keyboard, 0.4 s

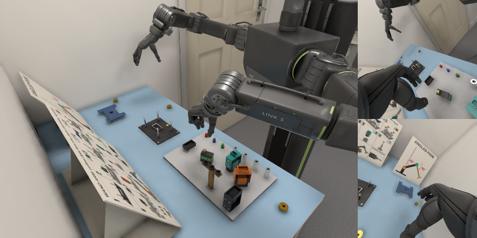R -149 342 933, 0 100 0, -96 0 -29, 81, tips 13 -10 103, 18 89 104, 3 90 105, -11 90 102, -24 88 86. L 61 404 517, 0 100 0, 48 0 -88, 34, tips 13 -16 104, 20 -62 105, 5 -62 105, -8 -34 56, -18 -33 50. Base. Camera 557, -2 57 82, 100 4 0

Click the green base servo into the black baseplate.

L> d6 f19 w7 e16
